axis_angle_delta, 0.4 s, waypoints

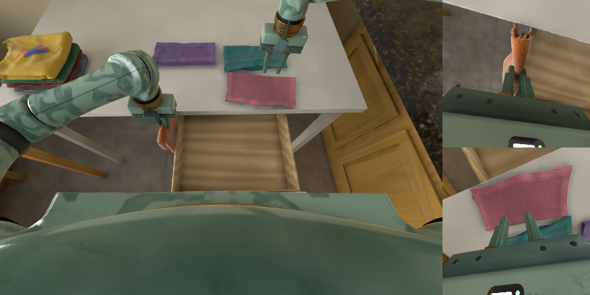R 572 -162 890, -2 0 -100, 10 99 0, 32. L 406 185 827, 0 5 -100, 3 -100 -5, 9. Base. Head 0 69. Camera 145 0 1291, 36 0 -93, 0 -100 0

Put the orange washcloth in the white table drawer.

right position: 0.0 0.0 0.0
left position: -0.2 -12.1 -7.6; rotation: 1.00 -0.01 0.00 27.1; gripper: 0.5
base: 0.0 0.0 0.0
